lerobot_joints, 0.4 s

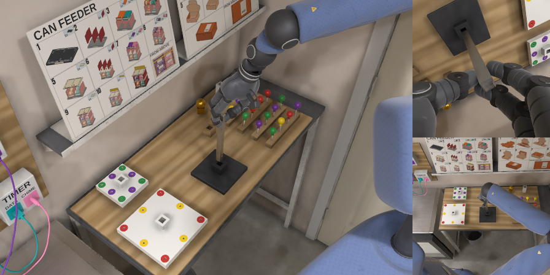R joints 132 29 -118 120 -49 14 92, 692 5 265, 22 27 -94, -8 96 26, 0, tips 0 -14 175, 15 15 178, -15 1 174. Torso joints 679. Base. Camera -127 400 1091, 65 -27 -71, -38 -93 1
{"j1.pos": 131.8, "j2.pos": 28.6, "j3.pos": -118.4, "j4.pos": 120.5, "j5.pos": -49.4, "j6.pos": 14.0, "j7.pos": 91.8, "grip.pos": 0, "thumb_x.pos": 0.0, "thumb_y.pos": -13.9, "thumb_z.pos": 175.3, "index_x.pos": 15.2, "index_y.pos": 15.4, "index_z.pos": 178.3, "middle_x.pos": -15.2, "middle_y.pos": 1.5, "middle_z.pos": 174.1, "t1.pos": 679.0, "forward.pos": 0.0, "left.pos": 0.0, "turn_left.pos": 0.0}

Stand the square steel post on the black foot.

{"j1.pos": 131.3, "j2.pos": 28.6, "j3.pos": -118.4, "j4.pos": 121.3, "j5.pos": -49.6, "j6.pos": 12.8, "j7.pos": 93.4, "grip.pos": 0, "thumb_x.pos": 0.0, "thumb_y.pos": -2.5, "thumb_z.pos": 169.9, "index_x.pos": 15.2, "index_y.pos": -1.6, "index_z.pos": 171.3, "middle_x.pos": -15.2, "middle_y.pos": 0.5, "middle_z.pos": 174.1, "t1.pos": 679.0, "forward.pos": -0.1, "left.pos": 0.1, "turn_left.pos": 0.0}
